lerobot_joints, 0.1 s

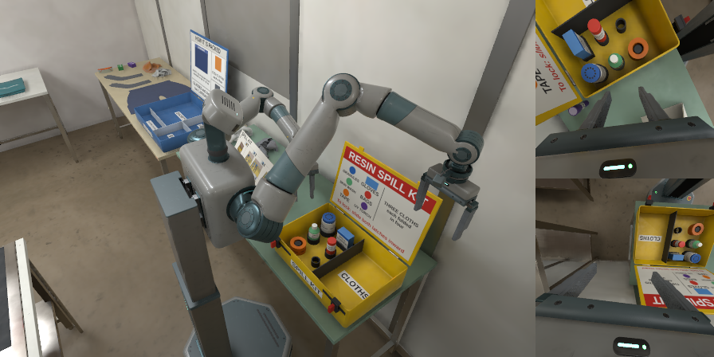R joints 137 -10 119 94 43 75 116, 541 -479 1346, 0 0 -100, 0 100 0, 128. L joints 93 34 -104 128 -94 68 -13, 445 75 1056, -5 -19 -98, -96 27 0, 64. Torso joints 855. Base. Camera -215 -876 2094, 35 70 -63, 88 -48 -4
{"right_j1.pos": 137.4, "right_j2.pos": -10.3, "right_j3.pos": 119.3, "right_j4.pos": 93.8, "right_j5.pos": 42.9, "right_j6.pos": 74.6, "right_j7.pos": 115.8, "right_grip.pos": 100, "left_j1.pos": 92.5, "left_j2.pos": 34.3, "left_j3.pos": -103.7, "left_j4.pos": 127.7, "left_j5.pos": -93.8, "left_j6.pos": 68.0, "left_j7.pos": -12.8, "left_grip.pos": 50, "t1.pos": 854.6, "forward.pos": 0.0, "left.pos": 0.0, "turn_left.pos": 0.0}

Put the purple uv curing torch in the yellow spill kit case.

{"right_j1.pos": 137.4, "right_j2.pos": -10.3, "right_j3.pos": 119.2, "right_j4.pos": 93.6, "right_j5.pos": 42.8, "right_j6.pos": 74.8, "right_j7.pos": 115.9, "right_grip.pos": 100, "left_j1.pos": 92.2, "left_j2.pos": 41.3, "left_j3.pos": -102.7, "left_j4.pos": 120.5, "left_j5.pos": -87.1, "left_j6.pos": 64.7, "left_j7.pos": -27.2, "left_grip.pos": 50, "t1.pos": 852.6, "forward.pos": 0.0, "left.pos": -0.1, "turn_left.pos": 0.0}
